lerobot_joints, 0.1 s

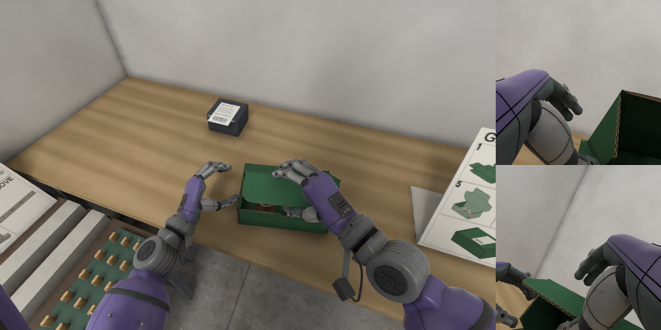R joints 25 38 -36 122 56 -10 -14, 419 11 180, 42 68 -61, 49 39 78, 60, tips 15 9 124, 21 84 126, 4 84 125, -12 85 122. L joints 0 2 4 107 122 -19 -70, 456 143 113, 71 -62 -33, -67 -44 -60, 59, tips 15 -10 124, 21 -84 125, 4 -84 125, -13 -85 122. Torso joints 466. Base. Camera 145 19 570, 63 16 -76, 24 -97 0
{"right_j1.pos": 24.7, "right_j2.pos": 38.0, "right_j3.pos": -36.4, "right_j4.pos": 122.0, "right_j5.pos": 55.9, "right_j6.pos": -9.9, "right_j7.pos": -14.2, "right_grip.pos": 62, "right_thumb_x.pos": 15.2, "right_thumb_y.pos": 9.4, "right_thumb_z.pos": 124.5, "right_index_x.pos": 20.7, "right_index_y.pos": 84.5, "right_index_z.pos": 125.6, "right_middle_x.pos": 4.0, "right_middle_y.pos": 84.4, "right_middle_z.pos": 125.2, "right_ring_x.pos": -12.2, "right_ring_y.pos": 84.7, "right_ring_z.pos": 121.7, "left_j1.pos": 0.4, "left_j2.pos": 2.4, "left_j3.pos": 4.5, "left_j4.pos": 107.5, "left_j5.pos": 121.7, "left_j6.pos": -19.1, "left_j7.pos": -70.4, "left_grip.pos": 62, "left_thumb_x.pos": 15.1, "left_thumb_y.pos": -9.7, "left_thumb_z.pos": 124.5, "left_index_x.pos": 21.1, "left_index_y.pos": -84.0, "left_index_z.pos": 125.5, "left_middle_x.pos": 3.9, "left_middle_y.pos": -84.0, "left_middle_z.pos": 125.1, "left_ring_x.pos": -12.9, "left_ring_y.pos": -85.0, "left_ring_z.pos": 122.0, "t1.pos": 465.7, "forward.pos": 0.0, "left.pos": 0.0, "turn_left.pos": 0.0}

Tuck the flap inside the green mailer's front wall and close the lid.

{"right_j1.pos": 25.0, "right_j2.pos": 35.9, "right_j3.pos": -33.2, "right_j4.pos": 123.7, "right_j5.pos": 54.5, "right_j6.pos": -14.7, "right_j7.pos": -12.2, "right_grip.pos": 63, "right_thumb_x.pos": 14.2, "right_thumb_y.pos": 8.7, "right_thumb_z.pos": 124.7, "right_index_x.pos": 20.7, "right_index_y.pos": 84.6, "right_index_z.pos": 125.6, "right_middle_x.pos": 4.2, "right_middle_y.pos": 84.1, "right_middle_z.pos": 125.2, "right_ring_x.pos": -12.2, "right_ring_y.pos": 84.3, "right_ring_z.pos": 121.6, "left_j1.pos": 0.4, "left_j2.pos": 2.4, "left_j3.pos": 4.5, "left_j4.pos": 107.4, "left_j5.pos": 121.8, "left_j6.pos": -19.1, "left_j7.pos": -70.4, "left_grip.pos": 62, "left_thumb_x.pos": 14.7, "left_thumb_y.pos": -9.8, "left_thumb_z.pos": 124.5, "left_index_x.pos": 21.0, "left_index_y.pos": -83.9, "left_index_z.pos": 125.5, "left_middle_x.pos": 3.9, "left_middle_y.pos": -84.2, "left_middle_z.pos": 125.2, "left_ring_x.pos": -12.8, "left_ring_y.pos": -85.1, "left_ring_z.pos": 122.0, "t1.pos": 465.7, "forward.pos": 0.1, "left.pos": 0.2, "turn_left.pos": 0.0}
